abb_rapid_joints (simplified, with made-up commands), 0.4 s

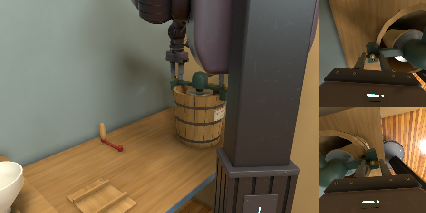R joints 104 24 -113 116 -70 4 51, 384 -65 289, 0 0 -100, -78 -63 0, 41. L joints 109 17 -129 81 -60 23 -79, 559 128 289, 0 0 -100, -79 -61 0, 41. Torso joints 790. Base. Camera -645 242 573, 94 -2 -34, -3 -100 -2
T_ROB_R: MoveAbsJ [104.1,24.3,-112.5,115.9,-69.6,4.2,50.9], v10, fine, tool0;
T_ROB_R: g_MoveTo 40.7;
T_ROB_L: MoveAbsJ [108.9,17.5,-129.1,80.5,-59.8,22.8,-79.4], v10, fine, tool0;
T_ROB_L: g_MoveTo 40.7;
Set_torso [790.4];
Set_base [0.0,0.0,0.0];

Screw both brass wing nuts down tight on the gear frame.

T_ROB_R: MoveAbsJ [102.3,25.0,-110.9,115.7,-71.2,3.2,67.8], v20, fine, tool0;
T_ROB_R: g_MoveTo 51.7;
T_ROB_L: MoveAbsJ [108.4,17.5,-128.7,80.2,-60.1,22.6,-96.9], v10, fine, tool0;
T_ROB_L: g_MoveTo 51.7;
Set_torso [791.4];
Set_base [-0.1,-0.1,0.0];
